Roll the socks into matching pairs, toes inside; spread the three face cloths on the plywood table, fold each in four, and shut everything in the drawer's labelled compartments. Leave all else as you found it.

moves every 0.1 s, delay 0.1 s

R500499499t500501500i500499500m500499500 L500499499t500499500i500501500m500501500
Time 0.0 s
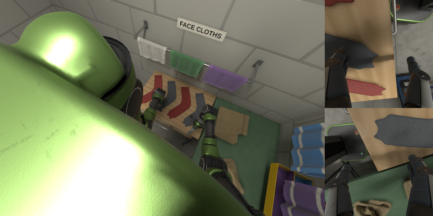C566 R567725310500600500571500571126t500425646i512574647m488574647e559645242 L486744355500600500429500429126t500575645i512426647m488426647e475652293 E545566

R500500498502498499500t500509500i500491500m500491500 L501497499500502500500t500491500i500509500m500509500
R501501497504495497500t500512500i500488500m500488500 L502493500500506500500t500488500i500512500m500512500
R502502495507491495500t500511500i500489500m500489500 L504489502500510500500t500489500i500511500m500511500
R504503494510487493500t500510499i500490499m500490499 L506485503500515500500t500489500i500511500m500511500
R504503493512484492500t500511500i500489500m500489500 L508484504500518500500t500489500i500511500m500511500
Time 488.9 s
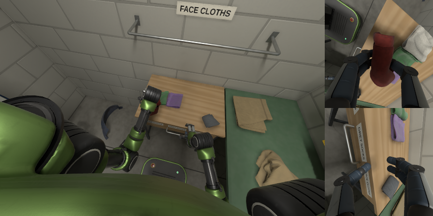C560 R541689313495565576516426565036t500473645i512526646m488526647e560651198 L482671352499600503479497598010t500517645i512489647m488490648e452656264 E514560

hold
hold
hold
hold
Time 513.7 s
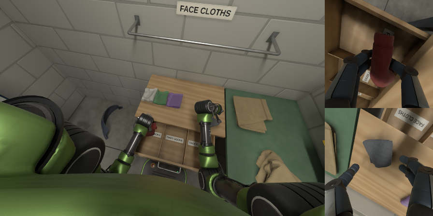C560 R584682334526596509408527471092t500445646i512554647m488554647e555656241 L473712323502599486493514599010t500516645i512489647m488490648e438654235 E514560

hold
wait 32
R501501500t500494500i500506500m500506500 L500499500503501501500
R502504500 L500500501508501501500
R504507501500501500500 L500501501514500501500
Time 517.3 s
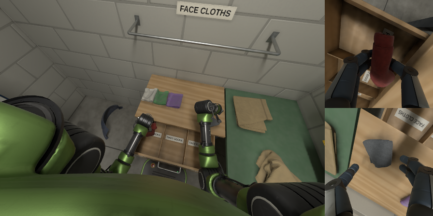C560 R584682334526596508408527471097t500443646i512556647m488557647e555656241 L473712324501599488493512599010t500516645i512489647m488490648e438654234 E514560

R505509501 L500502501519500502500
R505511501500501501500 L500503500521500502500
R505512502500501501500 L500504499522501502500
R504513502 L500505498522501501500
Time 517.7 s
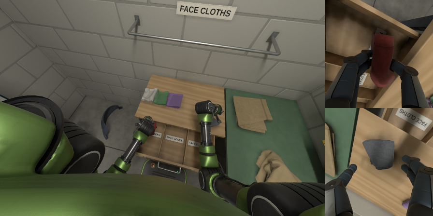C560 R585685335525596508408527471103t500439646i512559647m488560647e555656241 L473713325499600509493491599010t500516645i512489647m488490648e433652229 E514560

R504513502500501501500 L501506497520501501500
R504514501500501501500 L501508495515501501500
R504514501500501501500 L501510493510501500500
R504515501500501501500 L501513491506501500500
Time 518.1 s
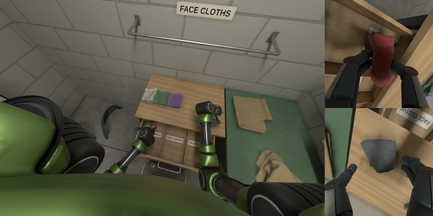C560 R587689336525597508407526472103t500439646i512559647m488560647e555656242 L473714325498596528494472596010t500517645i512490647m488490648e424649225 E514560

R503515501500501501500 L501515488
R503514501500501501500 L501515487501500500500
R502513501 L501514487499500500500
R501512500 L501513487497500500500
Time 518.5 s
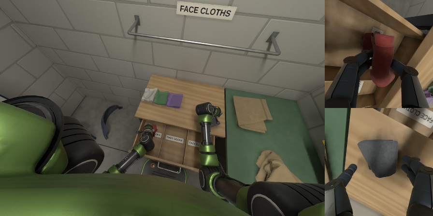C560 R588695336523597507407524474103t500439646i512559647m488560647e555656242 L474720321498595533494467594010t500517645i512490647m488490648e420648225 E514560

R501511500 L501512486495500500500
R501510499 L500511485495500500500
R501509499 L500511484495500500500
R501508499 L500510484495500500500
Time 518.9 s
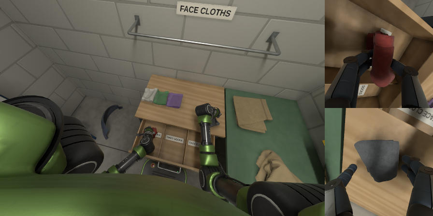C560 R588699336523597507407524474103t500439646i512559647m488560647e555656242 L474724316498596528494472596010t500517645i512490647m488490648e419647226 E514560

R501507499 L501509485495500500500
R501505500 L501506487
R500504500 L501504490497500500500
L500503493
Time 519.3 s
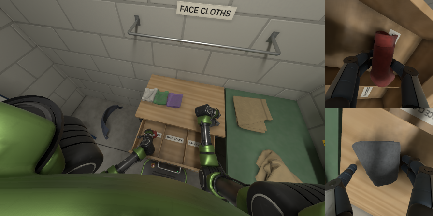C560 R589701336523597507407524474103t500439646i512559647m488560647e555656242 L474727312498597523494477597010t500517645i512490647m488490648e417647227 E514560

L500501496
hold
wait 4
R501499498
hold
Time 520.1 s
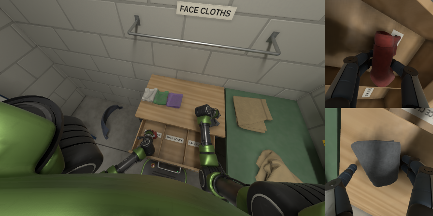C560 R588702337523597507407524474103t500439646i512559647m488560647e555656242 L474728311498598521494478597010t500517645i512490647m488490648e416647227 E514560

hold
R500499499
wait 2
Rt500505500i500496500m500496500 L500501497499500500500
L500502496498500499500
Ri500495500m500496500 L500503494496500499500
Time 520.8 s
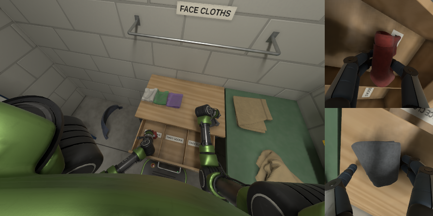C560 R589702336523597507407524474102t500440646i512559647m488559647e555656242 L474728311498598521494479598010t500517645i512490647m488490648e417647227 E514560

R500500499t500505500i500495500m500496500 L500503492494500499500
Rt500505500i500495500m500496500 L501504491493500500500
Ri500495500m500496500 L501504491493500500500
R500500499t500505500i500495500m500495500 L501504491493500499500
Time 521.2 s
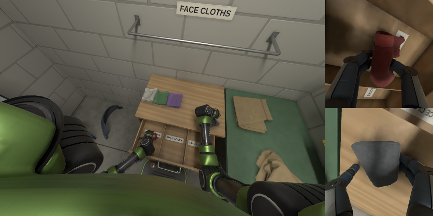C560 R589702337523597507407524474090t500446646i512553647m488554647e555656242 L474729308499599515494484599010t500517645i512490647m488490648e417647227 E514560

Rt500505500i500495500m500495500 L500504491493500499500
Rt500505500i500495500m500495500 L500503492493500499500
R499500499t500505500i500495500m500495500 L501503493493500499500
Rt500505500i500495500m500495500 L501503493493500499500
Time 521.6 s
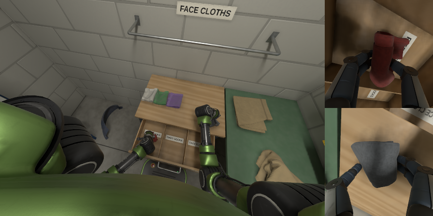C560 R589702336523597507407524474081t500451646i512548647m488550647e555656242 L474730306499600508493492599010t500516645i512490647m488490648e418647226 E514560

Rt500505500i500495500m500495500 L501503494493501499500
R500500499t500505500i500495500m500495500 L500503494493501500500
Rt500505500i500495500m500495500 L500503495493500500500
R500501499t500505500i500495500m500495500 L500503495493500500500
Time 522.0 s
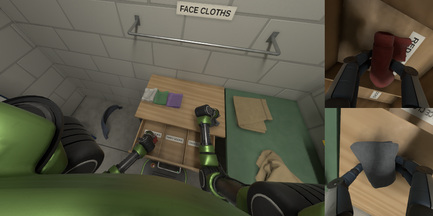C560 R588702337523597507407524474070t500457646i512543647m488544647e555656242 L475732304500600500494500600010t500516645i512489647m488490648e421648226 E514560

Rt500505500i500495500m500495500 L500502495493500499500
Rt500505500i500495500m500495500 L500502496493500499500
Rt500505500i500495500m500495500 L500501497492500499500
Rt500505500i500495500m500495500 L501501498492500499500
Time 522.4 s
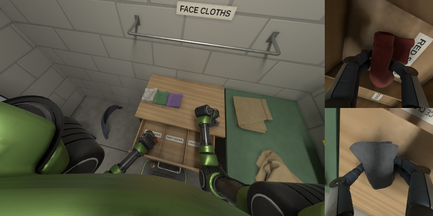C560 R588703336523597507407524474058t500463646i512537647m488538647e555656242 L475733302501600491494509599009t500516645i512489647m488489648e423649226 E514560

R500500499t500505500i500495500m500495500 L501501498492500499500
Rt500505500i500495500m500495500 L500501497492500500500
Rt500505500i500495500m500495500 L500501497492500500500
R500500499t500506500i500495500m500495500 L500501498492500500500
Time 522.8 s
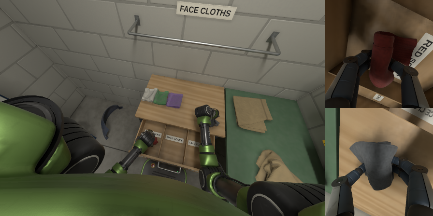C560 R588703336523597507407524474048t500468646i512532647m488534647e555656242 L475733301502598482494518598009t500516645i512489647m488489648e427650227 E514560

Rt500506500i500495500m500495500 L501501498492500499500
R500501499t500506500i500495500m500495500 L500501498492500499500
Rt500506500i500495500m500495500 L500501498491500499500
Rt500506500i500494500m500495500 L500501499491501500500
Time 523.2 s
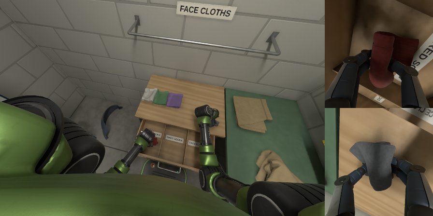C560 R588703336523597507407524474037t500474646i512528647m488529647e555656242 L475734300502596473494527596009t500516645i512489647m488489648e430651228 E514560

Rt500506500i500494500m500495500 L500501499492501500500
R500501499t500507500i500494500m500494500 L501501499492500500500
Rt500507500i500494500m500494500 L501501498492500499500
Rt500507499i500494499m500494499 L500501499492500499500
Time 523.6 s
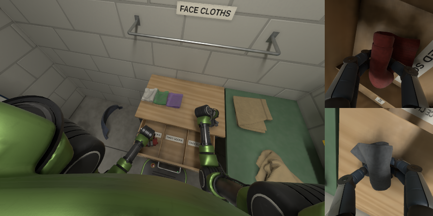C560 R588703336523597507407524474029t500478646i512523647m488524647e555656242 L475734300502594465494535594009t500515645i512489647m488489648e434653231 E514560

Rt500508499i500493500m500494500 L500500499492500499500
Rt500503499m500494500 L500500499492500500500
Ri500494500m500494500 L500501499493500500500
Ri500492499m500492499 L500500500494500500500
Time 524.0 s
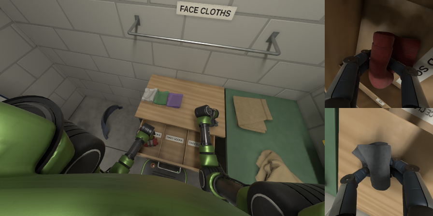C560 R588703336523597507407524474020t500483647i512519648m488520648e555656242 L475734300503590456494544589009t500515645i512488648m488489648e437654234 E514560

Ri500492499m500492499 L500500500495500500500
Ri500492499m500492499 L500500499
Ri500492499m500492499 Lt500484494
Ri500491499m500492499 L500500499
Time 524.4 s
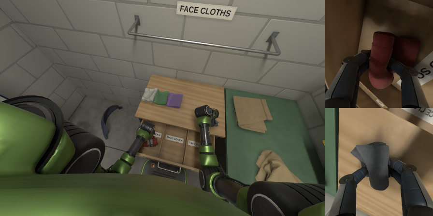C560 R588703336523597507407524474019t500480647i512516648m488517648e555656242 L475734300503587451494549587009t500515644i512488648m488489648e439655237 E514560

Rt500507498i500494498m500495498
Rt500514495i500490495m500490496
Rt500520492i500485493m500486494
Rt500521491i500484493m500484493
hold
Rm500485494
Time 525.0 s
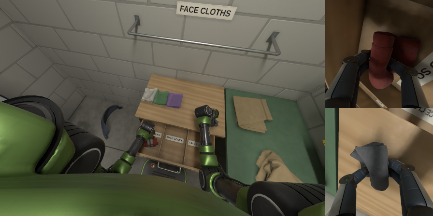C560 R588703336523597507407524474014t500482646i512512647m488514647e555656242 L475734300503587450494550586009t500515644i512488648m488489648e439655237 E514560

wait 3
R500496499 L500499500
R500492499 L500498502t500491497i500508496m500509495
R499487499500499500500 L500497503t500510501i500488500m500488499
R499483499 L500497503t500529502i500472500m500469499
R499480499499498501500 L499497503t500533501i500466499
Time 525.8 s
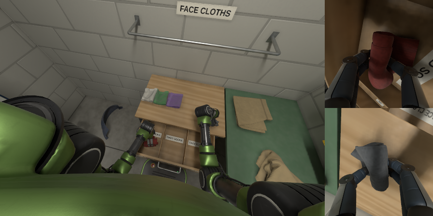C560 R588702336523597507407524474013t500483646i512512647m488513647e555656242 L475734300503587450494550587011t500515645i512487648m488488648e439655237 E514560

R499479499 L499497503t500530499i500470498m500471498
R499479498500498501500 L499497503t500519498i500484498m500485498
R498478498500498500500 L500498503t500515498i500494499
R496477498500496500500 L500499503t500512499m500498500
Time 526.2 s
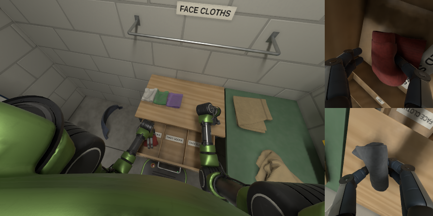C560 R588695336522597507407523471013t500483645i512512647m488513647e555656242 L475732302503587450494550587075t500546645i512452647m488454647e440655238 E514560

R492475497499494500500 L500499503t500510499i500501500
R487474494499492501500 L499499503
R482472492500491501500 L499499503
R478473490500490501500 L499499503500500500500t500504500
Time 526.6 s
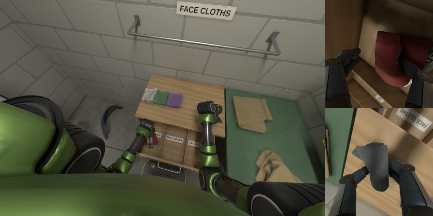C560 R586687335521597507409522466013t500483645i512512647m488513647e555656241 L475732303503587450494550587084t500553645i512452646m488452647e440655238 E514560

R474475489500490501500 L500499503t500502500
R473481488500490501500 L500499503t500501500
R473488488500490500500 L500498503t500499501
R474494487500490500500 L499498503t500498501
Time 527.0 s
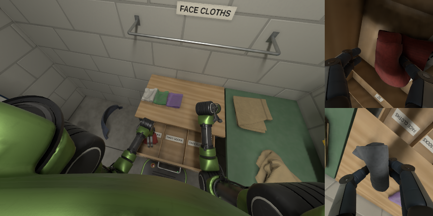C560 R578679332519598510413521456013t500483645i512512647m488513647e554656238 L475731304503587450494550587086t500555645i512452646m488452647e441655239 E514560

R474497488500489499500 L499497502t500497501
R473499487500489499500 L499498502t500497500
R472500487501489499500 L500498503t500497500
R471501486501489499500 L500498503t500497500
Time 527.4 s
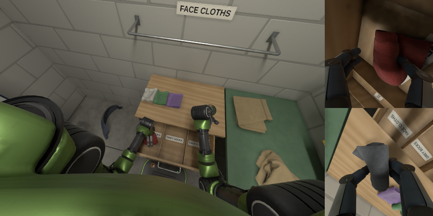C560 R570677329519598512418522447013t500483645i512512647m488513647e554657232 L475731305503587450494550587083t500553646i512452646m488452647e441655240 E514560

R470501485501489499500 L500497503
R471502485501490499500 L500497503
R474502486501491500500 L500497503
R478502489500493500500 L500498502
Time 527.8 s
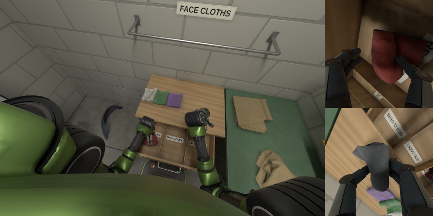C560 R560678324518597515426524437013t500483645i512512647m488513647e556657225 L475730306503587450494550586081t500550645i512452646m488452647e442655241 E514560

R483501491500494500500 L500498502
R489501494
hold
hold
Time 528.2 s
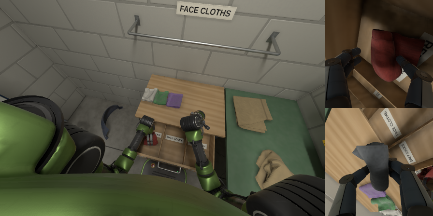C560 R553679321518597517432524431013t500483645i512512647m488513647e557657222 L475729307503587450494550587080t500549646i512452646m488452647e442656241 E514560

hold
hold
hold
hold
